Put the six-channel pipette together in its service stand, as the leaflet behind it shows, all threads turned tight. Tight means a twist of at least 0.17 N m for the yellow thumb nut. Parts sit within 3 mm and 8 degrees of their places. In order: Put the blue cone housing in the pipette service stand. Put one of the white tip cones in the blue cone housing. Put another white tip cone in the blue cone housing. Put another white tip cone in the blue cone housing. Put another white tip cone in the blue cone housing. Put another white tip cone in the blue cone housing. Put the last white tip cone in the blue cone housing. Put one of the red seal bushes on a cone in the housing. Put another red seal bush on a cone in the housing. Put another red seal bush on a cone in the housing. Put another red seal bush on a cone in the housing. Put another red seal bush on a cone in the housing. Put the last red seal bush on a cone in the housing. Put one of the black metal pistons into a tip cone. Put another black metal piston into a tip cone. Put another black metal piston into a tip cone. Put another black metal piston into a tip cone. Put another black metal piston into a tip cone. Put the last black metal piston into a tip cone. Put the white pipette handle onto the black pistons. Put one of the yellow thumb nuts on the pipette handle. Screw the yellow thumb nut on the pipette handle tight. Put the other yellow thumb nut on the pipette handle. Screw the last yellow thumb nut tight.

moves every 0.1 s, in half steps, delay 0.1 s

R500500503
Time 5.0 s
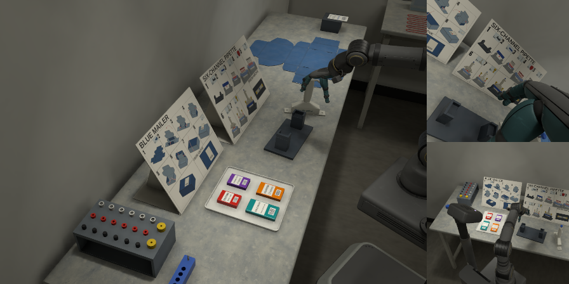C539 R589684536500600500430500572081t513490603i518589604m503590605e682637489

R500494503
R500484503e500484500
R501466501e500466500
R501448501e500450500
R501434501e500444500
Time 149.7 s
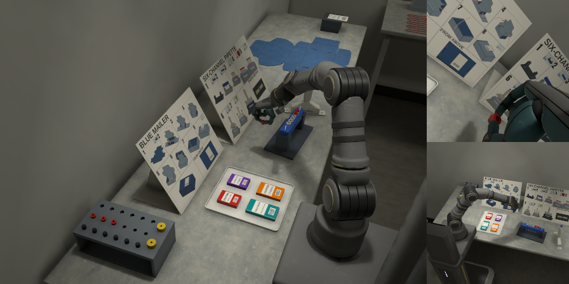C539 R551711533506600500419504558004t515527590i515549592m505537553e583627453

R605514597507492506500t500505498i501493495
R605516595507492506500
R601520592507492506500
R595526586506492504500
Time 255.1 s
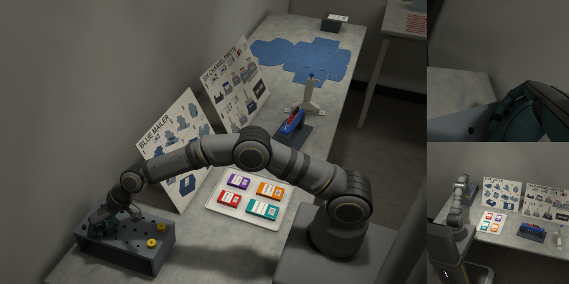C539 R429729421500600500403500478002t515528590i516548592m505537558e526652425

hold
R503498501i501493496m500500497
R505498502
hold
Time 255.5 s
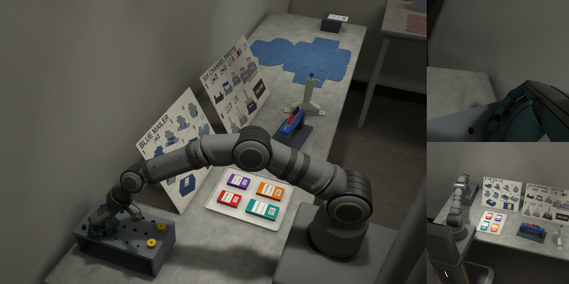C539 R429729421500600500403500478002t515528590i516548592m505537555e526651425

Rm500501498
R503500501
hold
hold
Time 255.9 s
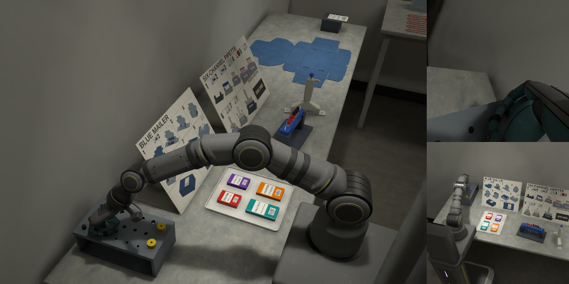C539 R429729421500600500403500478003t515528590i515548592m505538553e526651425

R503480501
R503458501
R503436501
R508424503500502500500t500504498i501495497m500500499
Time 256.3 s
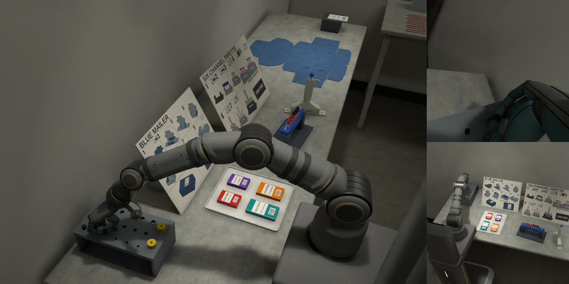C539 R429724421500600500403500478003t515528590i515548592m505538553e527649424

R526420518500504500500i501496498
R548422535500508500500t500502499m500500501
R577438556500512500500
R598456572500514500500i500497498m500500502
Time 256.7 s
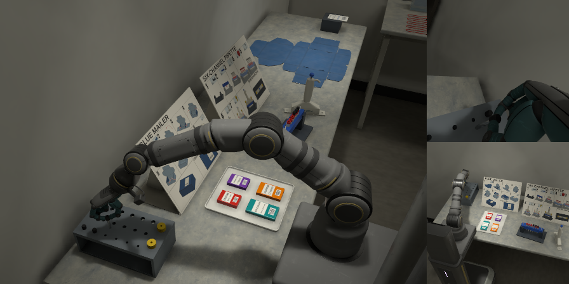C539 R435712425500600500402500481003t515527590i516548592m505538553e534638425

R612474582500516500500t500504498i500496498
R618486586500516500500
R621492587500514500500t500505498i501495498m500500499
R621496589500514500500t500506498i501494497
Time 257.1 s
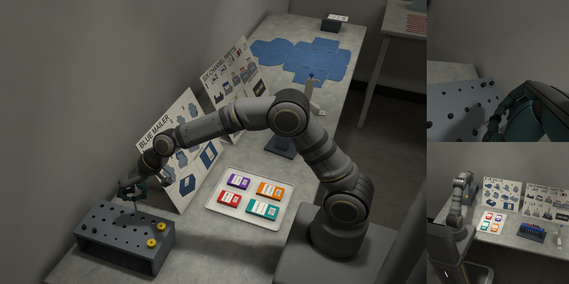C539 R454709439499600500401499490003t515527590i515548592m505538554e548626430

R621498589500514500500
R619498589499516498500i501493496m500500499
R619498589499516498500
R618498590499516498500
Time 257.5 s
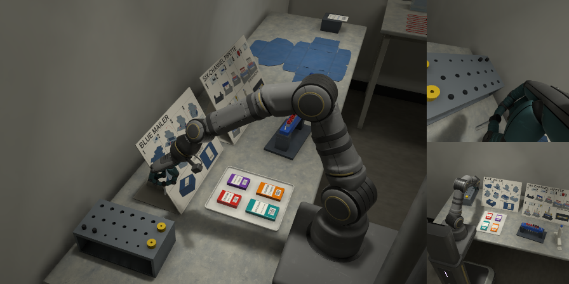C539 R473708454499600500400499499003t515527590i515548592m505538553e562620433

R618498590500514500500
R616498591500514500500t500504499i501495498
R616498591500514500500t500502499i501497498
R615498593500516500500m500500501
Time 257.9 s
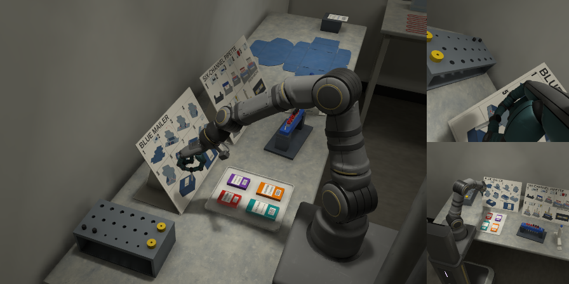C539 R492708468498600500400498507003t515527590i515548592m505538553e572617434

R613496596500516500500m500500502
R612496597500516500500t500503499i500497499
R610496599500516500500
R609498600500516500500
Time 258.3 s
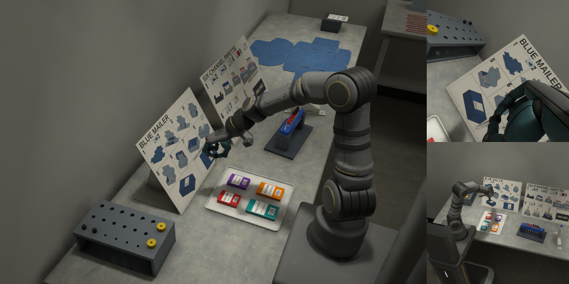C539 R510708484498600500401498516003t515527590i515548592m505538555e578616434

R607498603500516500500
R605498601499514498500
R605498603500514500500
R604498604500514500500m500500501
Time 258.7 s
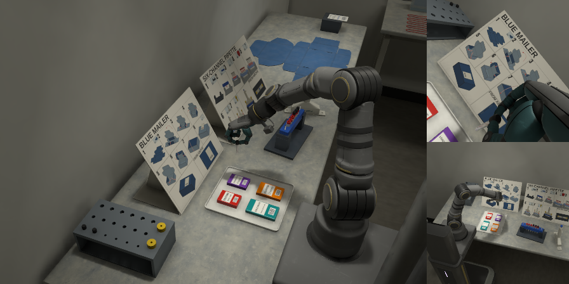C539 R527707501498600500403498524003t515527590i515548592m505538555e582618439

R602498607500516500500t501504499i501496498
R602496607502516499500t501505498i501495497m500500499
R601498607502516499500
R601498607502516499500t500506498i501494497m500500498
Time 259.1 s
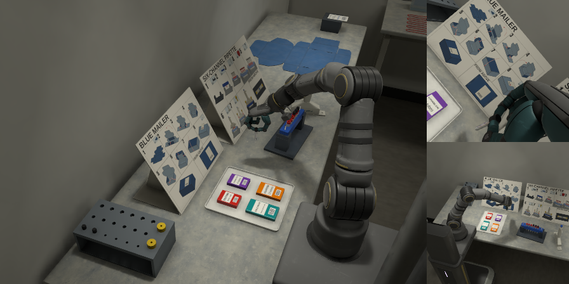C539 R543707518497600501405497532003t515527590i515548592m505538554e586622446

R599498608500516500500i501493496
R599498608500516500500
R599498608500516500500t501507497
R599498608502516499500
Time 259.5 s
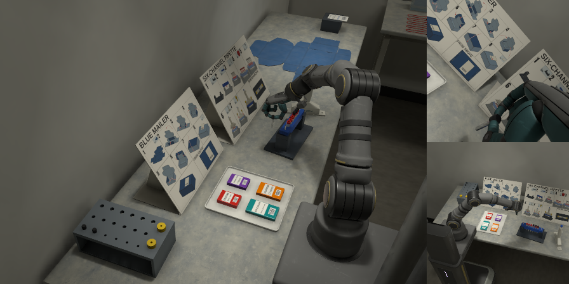C539 R559706536497600500409497540003t515527590i515548592m505537553e590630456

R597500604502514499500
R591504598502514499500
R578514582502512499500
R561522565502510499500
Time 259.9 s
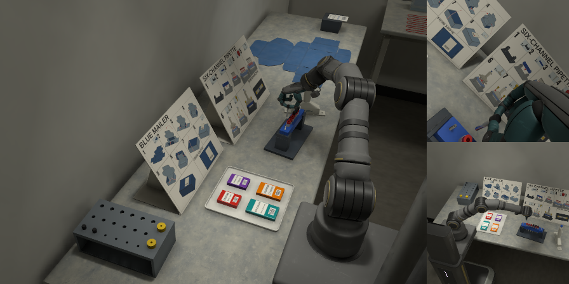C539 R574707552497600501412497547003t515527590i515548592m505537553e594643467

R539518541502508499500
R519512521
Rt500506498i501493497
Rt500504499i501495498
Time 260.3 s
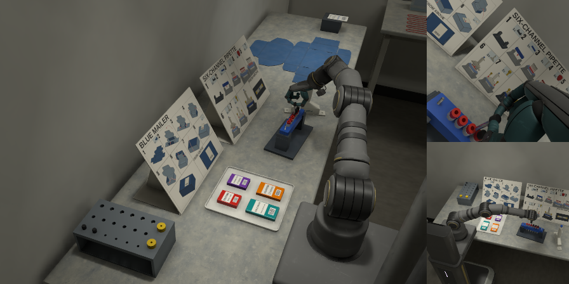C539 R579710558498600501414497550003t515527590i515547592m505537553e595649470

Rt500503499i501496498m500500501
hold
Rm500500502
hold
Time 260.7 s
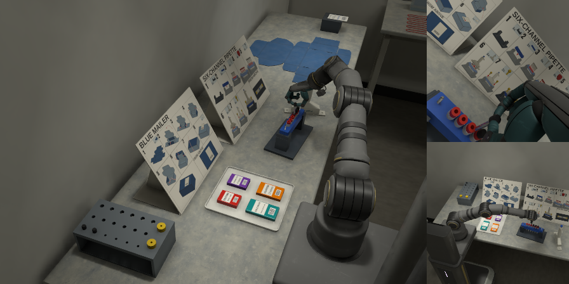C539 R579710558498600501414497550003t515527590i516547592m505537555e595649470

R496498500
hold
hold
hold
hold
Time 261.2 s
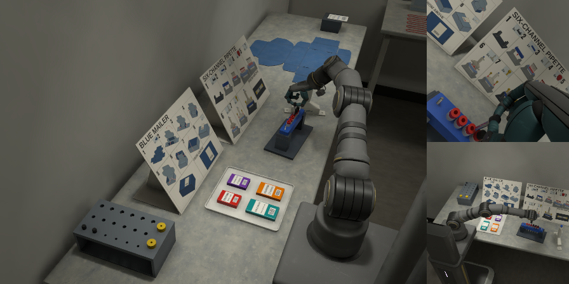C539 R579710558498600502414497550003t515527590i516547592m505537555e595649470

R497502499501500502500
R497506497
R497510497501500504500
R497510497501500504500
R497510499
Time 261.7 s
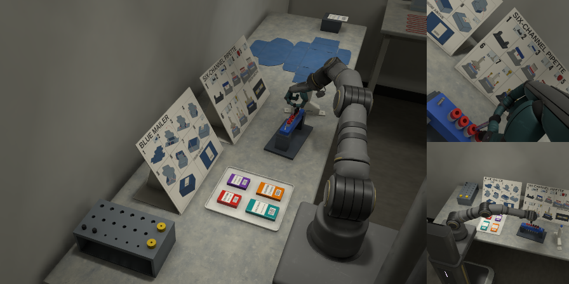C539 R579711557496600502414495550003t515527590i516547592m505537555e596649470

R497510499
R497512499
R499512498
R500514500
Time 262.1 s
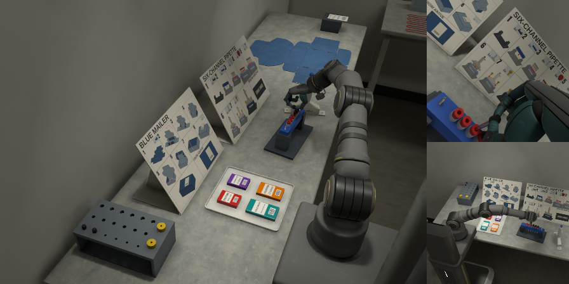C539 R579713557495600502414495550003t515527590i516547592m505537555e596649470

R500514500
R498514501
R498514501
R497514499
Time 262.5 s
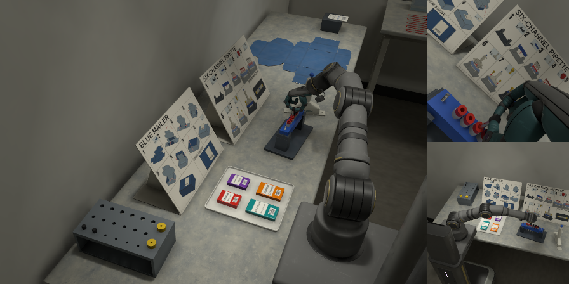C539 R579715557495600502414495550003t515527590i516547592m505537555e596650471

R497514499
R499514498
R500514500
R500516500
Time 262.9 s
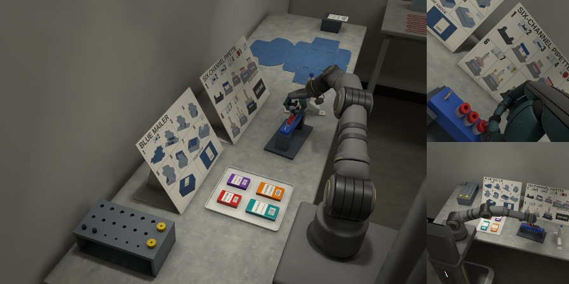C539 R579718557495600502414495550003t515527590i516547592m505537555e596651471

R498516501
R498514501
R497514499
R497514499i500497498
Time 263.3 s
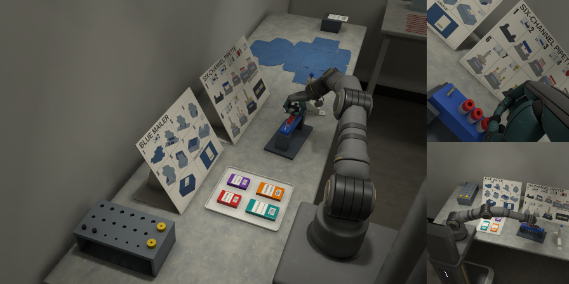C539 R579720557495600502414495550003t515527590i516547592m505537555e597652471

Rt500501499i500499499
Rt500499500i500501500
hold
Rt500498500i500502500
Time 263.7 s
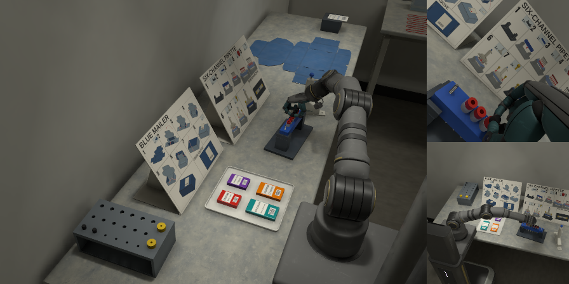C539 R579722557495600502414495550005t515526590i515549592m505537555e597653472

Rt500497500i500502500
Rt500495500i500505499
Rt499497500i499506499m500499503
Rt500501500m500500505
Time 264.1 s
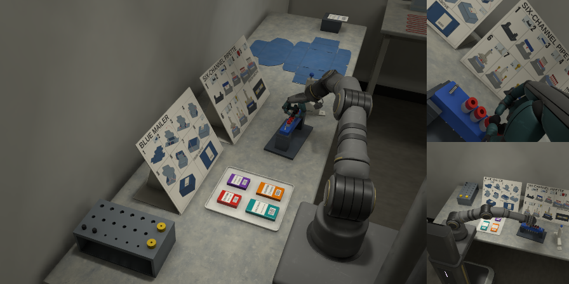C539 R579722557495600502414495550011t515522590i515553592m505537556e597653472

R498492501500498500500t500502500i499502500m500500505
R498476501m500500504
R491456493
R474440476500496500500
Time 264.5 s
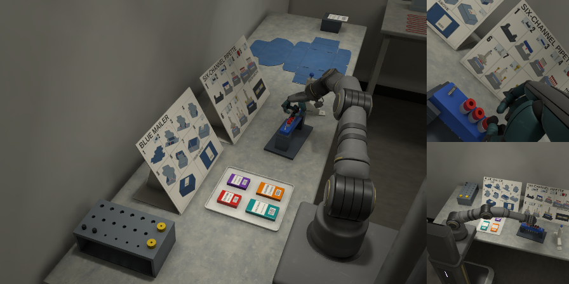C539 R578719557495600502413495550010t514523590i514556592m505537561e596652471

R453434456500494500500m500500501
R428438433500492500500
R411448416500490500500
R400460405500488500500
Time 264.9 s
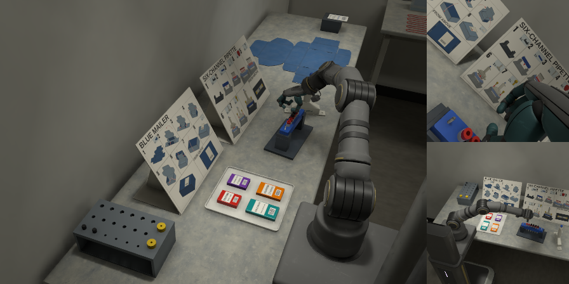C539 R569709548495600502412494546010t514524590i514556592m505537562e593638464

R396468400499488498500
R395476399499488498500
R395478399497488499500
R395480399498488501500
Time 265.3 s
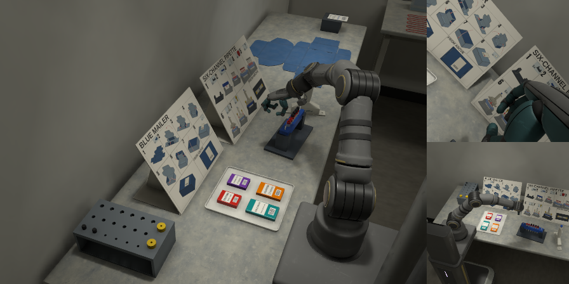C539 R552704532496600502409495540010t514524590i514556592m505537562e588626453

R395482399498488501500
R395484399500488500500
R395486399499486498500
R395486399499486498500
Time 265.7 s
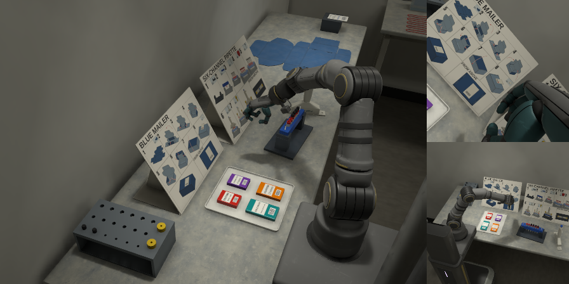C539 R535702515496600502406495534010t514524590i514556592m505537562e584620442

R395488399497488499500
R393490399498488501500
R393492399498488501500
R391494400500488500500
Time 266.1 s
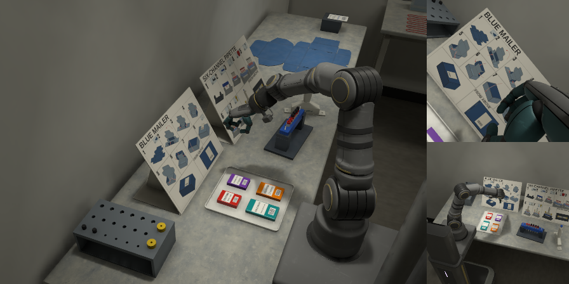C539 R518700499496600501404496528010t514524590i514556592m505537562e580616434

R392494402500488500500
R392496402500488500500
R390498403498488501500
R390498403498488501500
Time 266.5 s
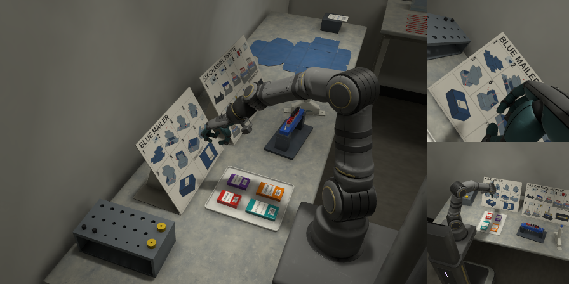C539 R501699483496600501402496521010t514524590i514556592m505537562e576615430

R389500405500488500500
R389502405500488500500
R387504406500486500500
R386506408500488500500
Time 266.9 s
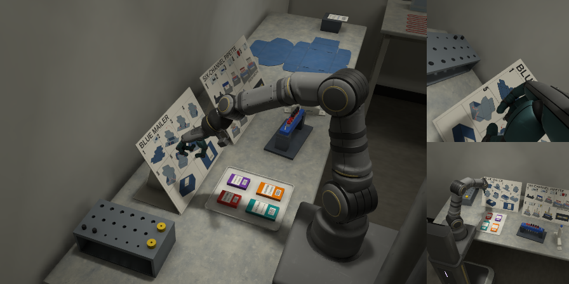C539 R483700467497600500401497514010t514524590i514556592m505537562e570616430

R385512411500488500500
R382516414500488500500
R383522416500488500500
R381528419500488500500
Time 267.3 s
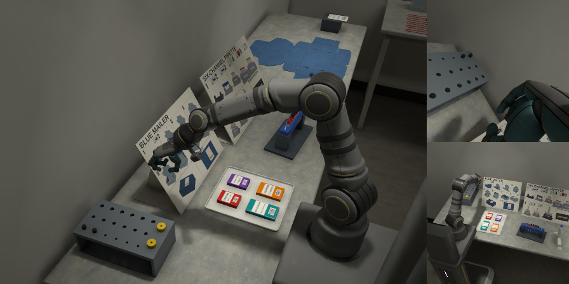C539 R464702453497600500400497507010t514524590i514556592m505537562e559621431

R380532421501488502500
R381538423501488502500
R382542425501488502500
R382546427500490500500
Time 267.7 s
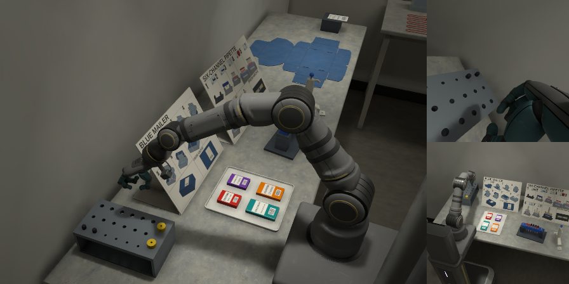C539 R445708440497600500400497501010t514524590i514556592m505537562e543630429

R386552430500490500500
R394558435501490502500
R408562443501490502500
R430564456499492503500
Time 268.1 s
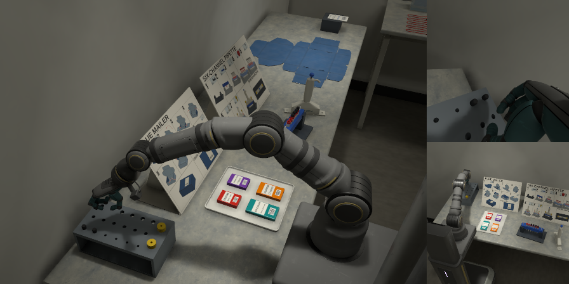C539 R428717428498600500400498495010t514524590i514556592m505537562e529646425

R452558469
R473538485
hold
hold
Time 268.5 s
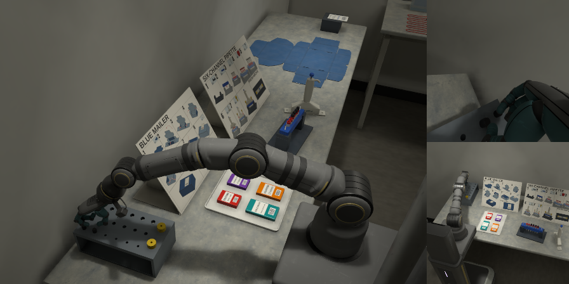C539 R421724424497600500400497493010t514524590i514556592m505537562e524656423

R501502502
hold
hold
R501502502
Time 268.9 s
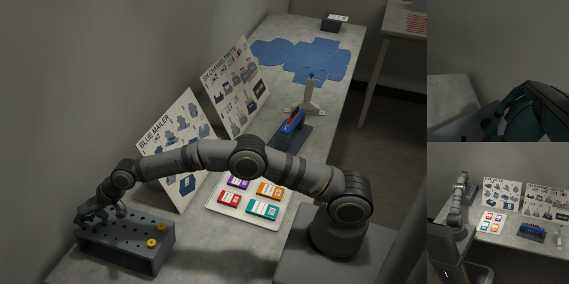C539 R421724424497600500400497493010t514524590i514556592m505537562e524657423

R502506499
R502516499
R502524499
R503524501
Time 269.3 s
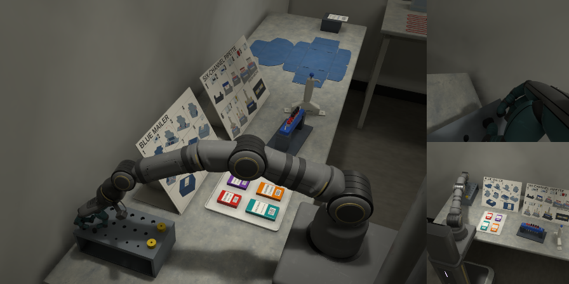C539 R421727424497600500400497493010t514524590i514556592m505537562e523657423

R501518502500498500500t500501500i500498500
R501510502t500504500i500495500
Ri501495500
Ri501495500
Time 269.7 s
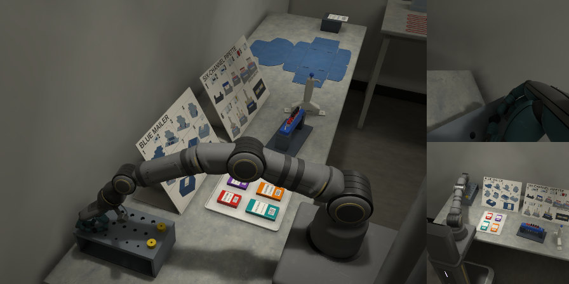C539 R421729424497600500400497492006t515526590i515552592m505537562e523659423

Rt500502500i501495500
Rt500502500i500495500
Rt500499499i500499499
Rt500502498i500497497m500500498
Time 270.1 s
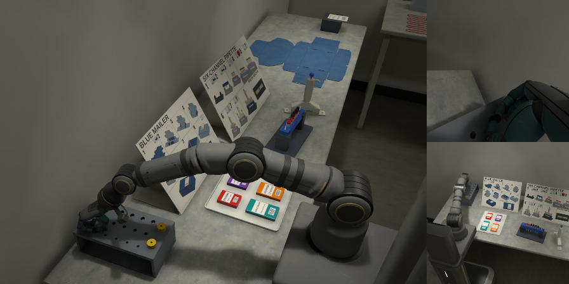C539 R421729424497600500400497492003t514527591i515549592m505537562e523659423

Rt501505497i501495496m500500497
hold
Rt501507498i501494498m500500497
hold
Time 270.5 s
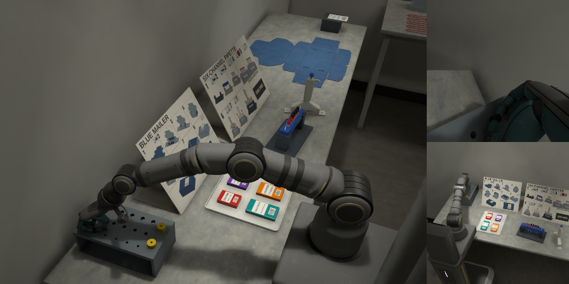C539 R421729424497600500400497492002t515527590i515548591m505537559e523659423

Rm500500497
R503498501
R505498502
Rm500500498
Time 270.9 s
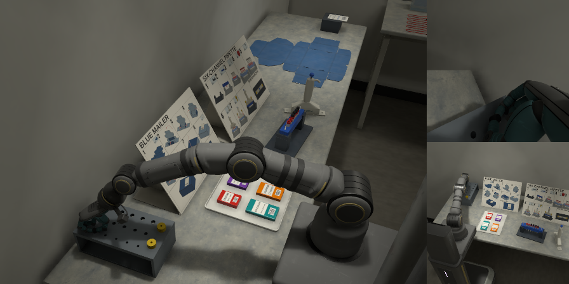C539 R421729424497600500400497492002t515528590i515548592m506537556e523659423

hold
hold
R503480501i502493496m500501498
R503462501
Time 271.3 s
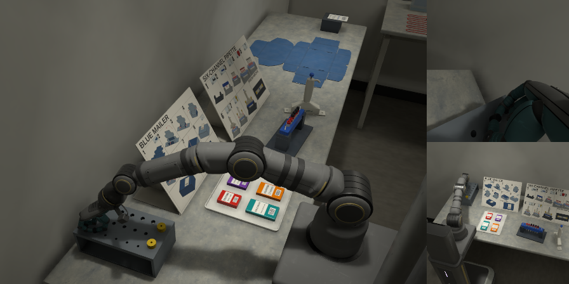C539 R422729424497600500400497492002t515528590i516549592m506537554e523658423

R503442501
R505430502
R516416509500504500500
R532404518500506500500
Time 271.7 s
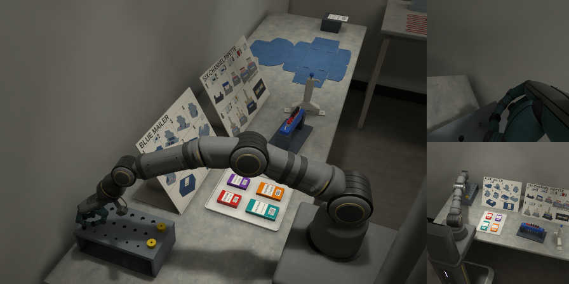C539 R422719424497600500400497492002t515528590i517548592m506538553e525653423

R558406536500508500500
R584418552500510500500
R603436564500510500500
R616452569499510498500
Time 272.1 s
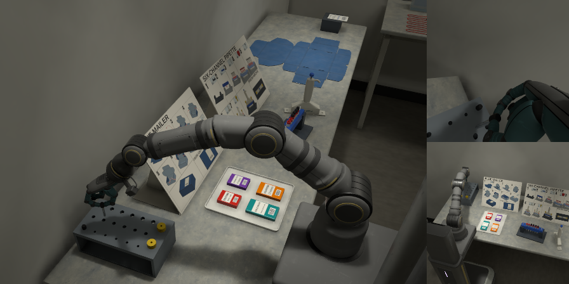C539 R433705431496600500400496498002t515528590i517548592m506538553e536636425

R621464572499510498500
R622472574499512498500
R620478574499512498500
R621482576499512498500
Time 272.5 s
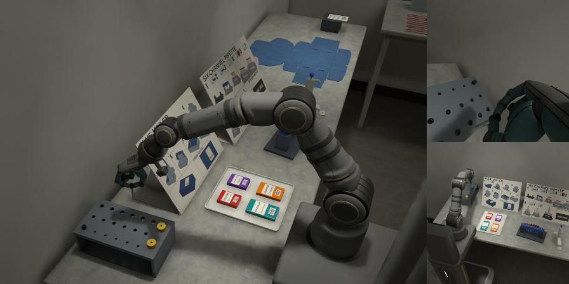C539 R453700443496600500400496504002t515528590i517548592m506538553e551624428

R620484581499512498500
R619488583501512497500
R616490586501512497500
R614494587499512498500
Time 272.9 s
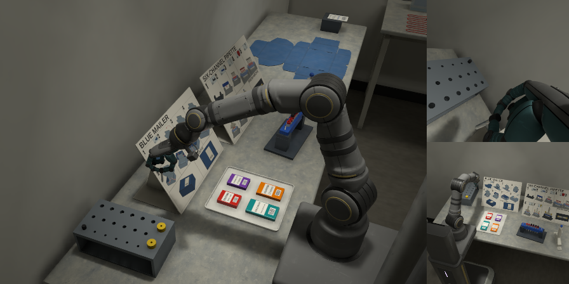C539 R472697456497600500401497511002t515528590i517548592m506538553e565618429

R613496590500512500500
R611498590500512500500
R610500593500512500500
R608500594499512498500
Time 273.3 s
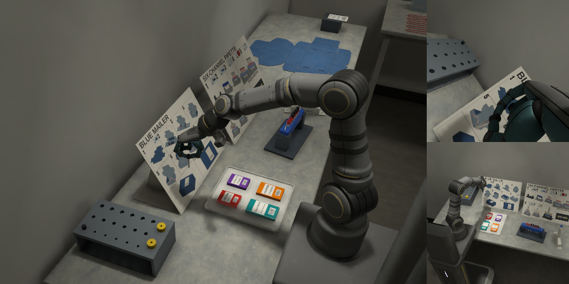C539 R490697471496600500402496517002t515528590i517548592m506538553e573615427

R607502596499512498500
R607502596499512498500
R607502596500512500500
R607504596500512500500
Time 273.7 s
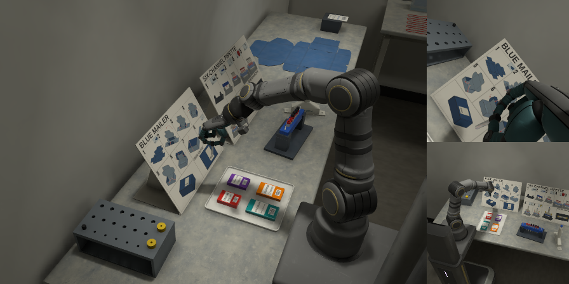C539 R507697487497600500403497524002t515528590i517548592m506538553e577615428

R605504597500512500500
R605506597502512499500t502506497
R603506598502512499500
R605508597500512500500
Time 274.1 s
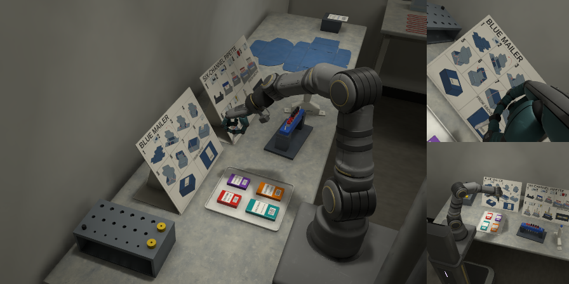C539 R524698503497600501405496530002t515528590i517548592m506538553e579616434

R604510600499512498500
R604510600499512498500
R603510598500512500500
R603512598502512499500
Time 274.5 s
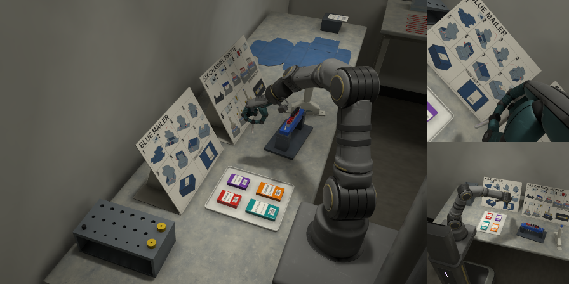C539 R541700519497600501407497537002t515528590i517548592m506538553e582620443

R603512598502512499500
R601514598502512499500
R601516598500512500500
R603518598500512500500
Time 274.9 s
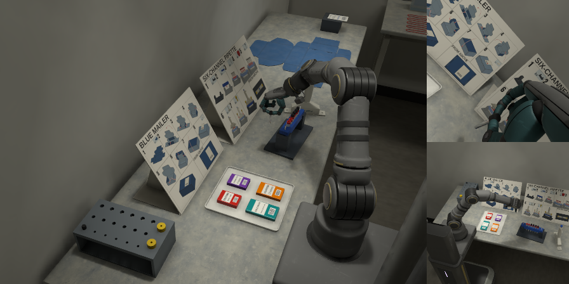C539 R557702535497600501410497543002t515528590i517548592m506538553e586627453

R599522593500512500500
R592526585502510499500
R576534570502510499500
R557538553
